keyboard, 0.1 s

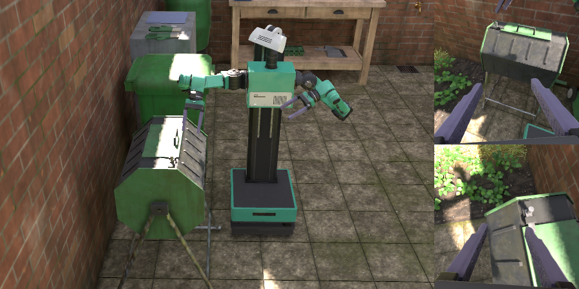R -115 1055 1876, -14 82 -55, -97 -1 24, 61. L 348 1056 2057, -86 45 -26, -35 -14 93, 80. Camera 2020, 0 52 86, 100 -1 0

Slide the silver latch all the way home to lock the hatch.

esc
